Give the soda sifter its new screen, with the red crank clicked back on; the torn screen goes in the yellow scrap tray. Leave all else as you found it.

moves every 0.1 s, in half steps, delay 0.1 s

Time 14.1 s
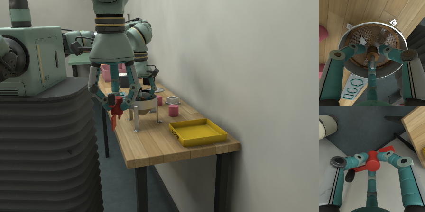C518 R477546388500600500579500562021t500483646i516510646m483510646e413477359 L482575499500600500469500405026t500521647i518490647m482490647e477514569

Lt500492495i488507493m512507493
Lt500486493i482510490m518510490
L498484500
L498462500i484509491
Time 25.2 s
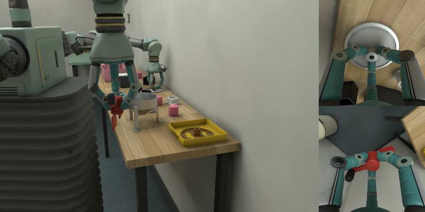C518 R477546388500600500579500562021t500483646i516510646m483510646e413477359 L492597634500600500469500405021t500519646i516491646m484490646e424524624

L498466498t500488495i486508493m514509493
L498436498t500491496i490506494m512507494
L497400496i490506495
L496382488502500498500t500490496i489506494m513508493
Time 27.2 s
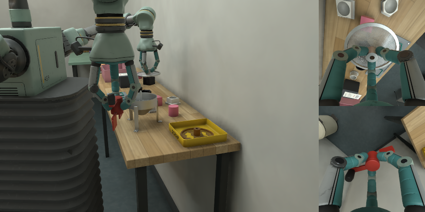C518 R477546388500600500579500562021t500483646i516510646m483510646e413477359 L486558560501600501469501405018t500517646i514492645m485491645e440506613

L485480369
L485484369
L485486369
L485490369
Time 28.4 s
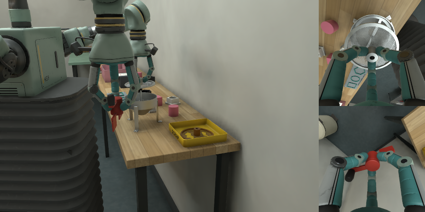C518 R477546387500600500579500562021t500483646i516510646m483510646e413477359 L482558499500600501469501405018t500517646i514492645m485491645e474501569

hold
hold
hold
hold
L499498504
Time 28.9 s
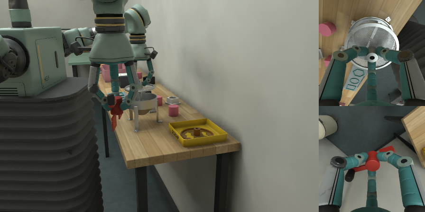C518 R477546388500600500579500562021t500483646i516510646m483510646e413477359 L481560498500600500468501405018t500517646i514492645m485491645e474502568

L499498506
Li485508492
hold
L496498503
hold
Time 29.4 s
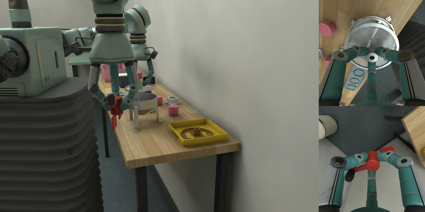C518 R477546388500600500579500562021t500483646i516510646m483510646e413477359 L481560499500600500468501405018t500517646i514492645m485491645e474502569

hold
L500504500
Rt499511495i481493490m520492490 L504512499
L504520499
L500524500
L498532500498500500500
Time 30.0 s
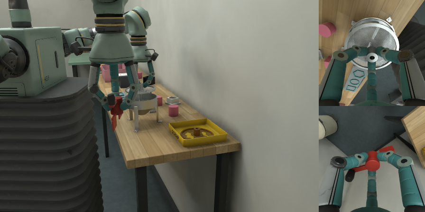C518 R477546388500600500579500562021t500483646i516510646m483510646e413477359 L482562499500600500468501405018t500517646i514492645m485491645e475504568

L498538502
L498546502
L496548503
L496544501
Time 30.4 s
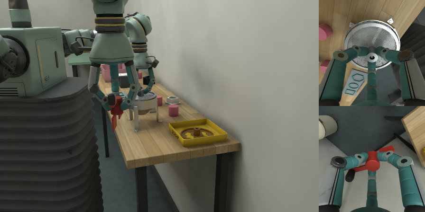C518 R477546388500600500579500562021t500483646i516510646m483510646e413477359 L482569499500600500468500405018t500517646i514492645m485491645e476508569

L498534500
L498520500
hold
hold
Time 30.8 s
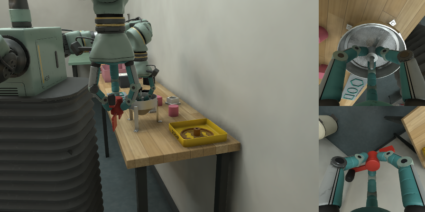C518 R477546388500600500579500562021t500483646i516510646m483510646e413477359 L482576499500600500468500405018t500517646i514492645m485491645e477513569

L498498502t500490495i489507494m513509493
L498496502t500497498i496502498m504503498
L498492502t500501500i501500500m499500500
L498488502t500502500i502499500m498499500
L498472502t500503500i502498500m498499500
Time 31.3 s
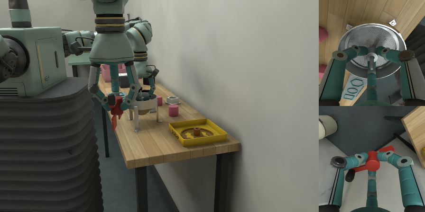C518 R477546388500600500579500562021t500483646i516510646m483510646e413477359 L482575499500600500468500405021t500518646i515491646m484490646e477513569

L498454502t500504500i503498500m497498500
L498432502t500506500i506497500m494497500
L496416501t500506501i506497501
L498404500
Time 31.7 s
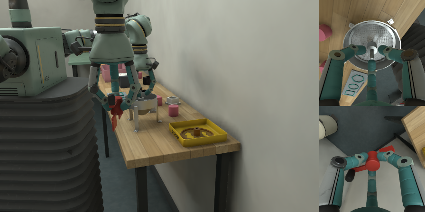C518 R477546388500600500579500562021t500483646i516510646m483510646e413477359 L482567499500600500468500405031t500524646i520488646m479488646e476508569

L498400500m498499501
L498412502i502499500
L496430503
L496460503
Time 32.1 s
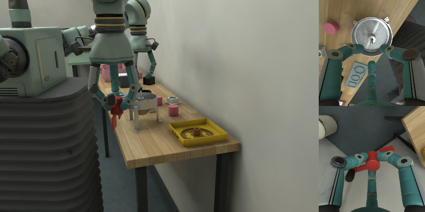C518 R477546388500600500579500562021t500483646i516510646m483510646e413477359 L482552498500600500468500405038t500527647i523487647m477486647e473497568

L498480502
hold
hold
hold
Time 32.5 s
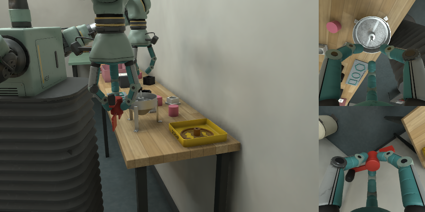C518 R477546388500600500579500562021t500483646i516510646m483510646e413477359 L482547498500600500468500405038t500527647i524486646m476486647e472494568

B500501500
B498508506
B494522515
L496498511500500500500 B489537525
L495498519 B486548532
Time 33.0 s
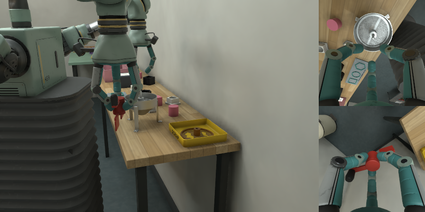C518 R478547391500600501577500563021t500483646i516510646m483510646e415477363 L481548502500600501470501405038t500527647i524486646m476486647e469494574

B484554537
B484553537
B486547532
B489535524
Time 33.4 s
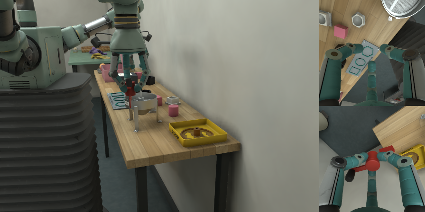C518 R481545428500600499570501571021t500483646i516510646m483510646e421476390 L473548538500600499480499402038t500527647i524486646m476486647e454494605

B494520514
B498509507
B499513510
B497528519
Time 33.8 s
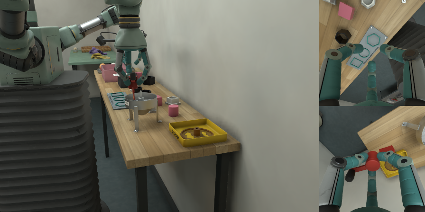C518 R481545442500600500567500574021t500483646i516510646m483510646e423477402 L467547552500600500485500401038t500527647i524486646m476486647e446494618

B495543529
B494553536
B493557539
B494554536
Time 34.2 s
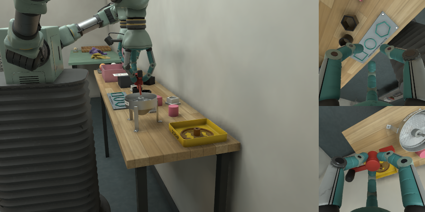C518 R483546466500600500561500579021t500483646i516510646m483510646e429476423 L461548575500600500493500400038t500527647i524486646m476486647e433494641

Rt499510495i481494490m519491490 B495544530
B497530521
B498514510
hold
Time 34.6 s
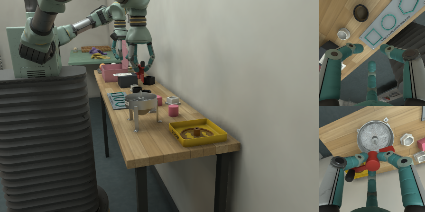C518 R482545497500600499553501585021t500483646i516510646m483510646e432477447 L450548604500600499502499400038t500527647i524486646m476486647e418494663

hold
hold
hold
hold
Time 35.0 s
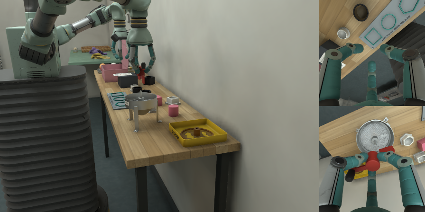C518 R483546496499600500553500585021t500484646i516510646m483510646e432477448 L451547602500600501502501400038t500527647i524486646m476486647e417494664

hold
hold
hold
hold
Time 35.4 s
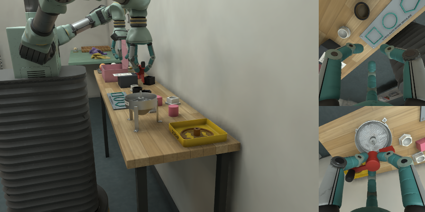C518 R483546497500600500553500585021t500484646i516510646m483510646e432477448 L450548603500600500502500400038t500527647i524486646m476486647e417494665

hold
hold
R495514507
R492532511500498500500
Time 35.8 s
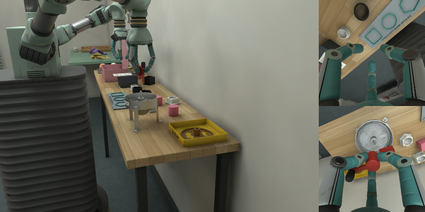C518 R483546497500600500553500585021t500484646i516510646m483510646e432477448 L450548603500600500502500400038t500527647i524486646m476486647e417494664

R492548511
R493550509500498498500
R495548507
R497542505
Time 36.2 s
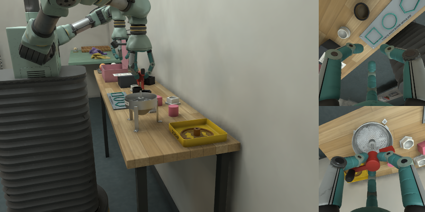C518 R482553498500600500552500585021t500484646i516510646m483510646e434480448 L450548603500600500502500400038t500527647i524486646m476486647e417494664

R496526503
hold
hold
hold
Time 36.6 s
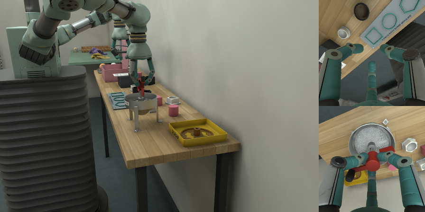C518 R482559499500600500552500585021t500484646i516510646m483510646e436482448 L450548603500600500502500400038t500527647i524486646m476486647e417494664

R498504500t499513493i477491487m524489486
R498514498t499522487i468484477m534483476
R496524499t499525485i465483473m536481472
R496526501t499524485i465483472
R496530501t499524485
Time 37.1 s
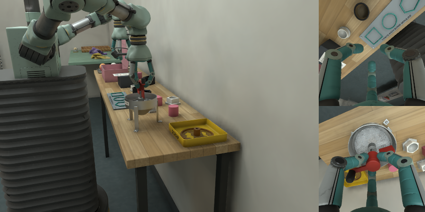C518 R482562498500600500552500585020t500485645i516510646m483510646e437483447 L450548603500600500502500400038t500527647i524486646m476486647e417494664

R498534500t499523485m536481471
R498534500t499523486
R498530500
R496524503e514518502
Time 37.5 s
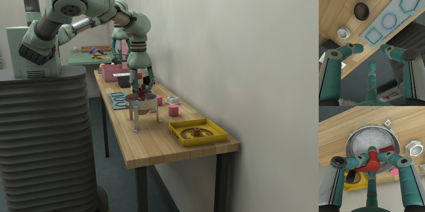C518 R482568498500600500552500585020t500485645i516510646m483510646e439486447 L450548603500600500502500400038t500527647i524486646m476486647e417494664

R496526501t499525484i464482471m536482472
R498528500t500527483i466479473m535480473
R498524500
R498512500
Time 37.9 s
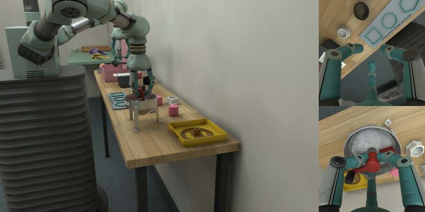C518 R482569498502600500552499585019t500484645i515509645m483509645e439487447 L450547603500600500502500400038t500527647i524486646m476486647e417494664

R498498500
R498492500
R496488501500500502500
R496488501
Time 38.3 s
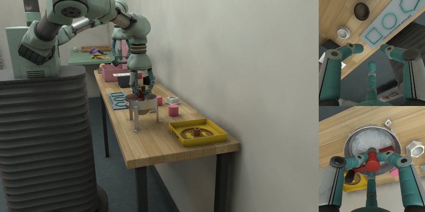C518 R482569498500600500552500585020t500484645i516509645m483509645e439486447 L451548603500600500502500400038t500527647i524486646m476486647e417494664

hold
hold
R496492503t500521488i472484480m528484481
Rt500507497i490494495m511494495
R496490503t500499500i501500500m499500500
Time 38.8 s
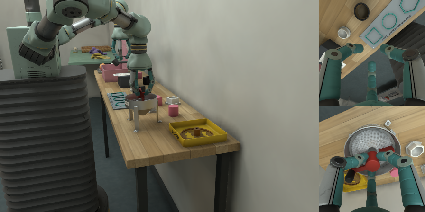C518 R482568498500600500552500585020t500484645i516509646m483509646e439486447 L450548603500600500502500400038t500527647i524486646m476486647e417494665

R496484501t500498500i502501500m499501500
R496470501t500497499i502501499m498501499
R496452501t500497499i503502499m498502499
R496430501t500487501i511507500m489507500
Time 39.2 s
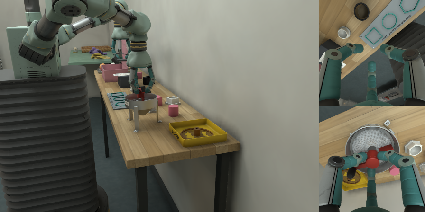C518 R482565498500600500552500585027t500480645i519511646m480510646e438485447 L450548603500600500502500400038t500527647i524486646m476486647e417494665

R492412499t500479502i518511501m482512501
R471408495t500475501i520512501m480512501e465468495
R449416488m487508500e452476481
R439436483e453488475
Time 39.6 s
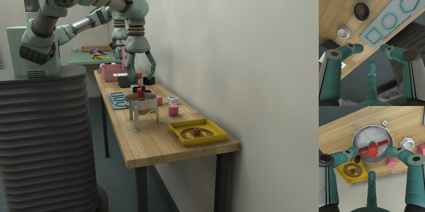C518 R479551498500600500552500585071t500457647i537521647m462522647e433479447 L450548603500600500502500400038t500527647i524486646m476486647e417494664

R445456484
R464476492
hold
R494496501
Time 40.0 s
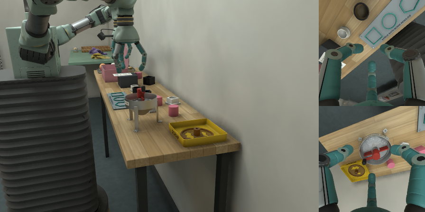C518 R471544495500600500552499585080t500452646i541524646m458524646e425478442 L450547603500600500502500400038t500527647i524486646m476486647e417494664

hold
hold
hold
Ri501500500
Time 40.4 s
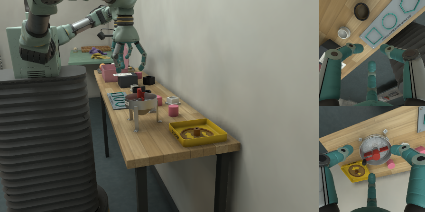C518 R471544495500600500552500585080t500452646i541524646m458524646e425478442 L450548603500600500502500400038t500527647i524486646m476486647e417494664

hold
hold
hold
hold
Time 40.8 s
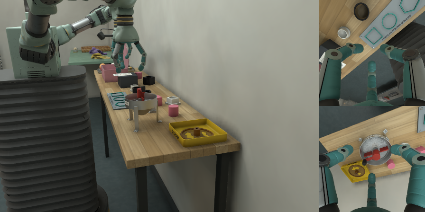C518 R471544495500600500552500585081t500452646i542524646m458524646e425478442 L450548603500600500502500400038t500527647i524486646m476486647e417494664

hold
hold
hold
hold
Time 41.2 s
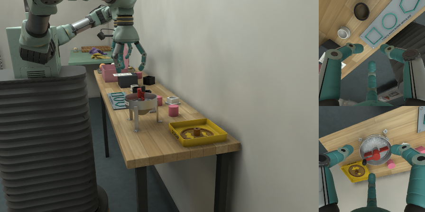C518 R471544495500600500552500585081t500452646i542524646m458524646e425478442 L450548603500600500502500400038t500527647i524486646m476486647e417494664

done
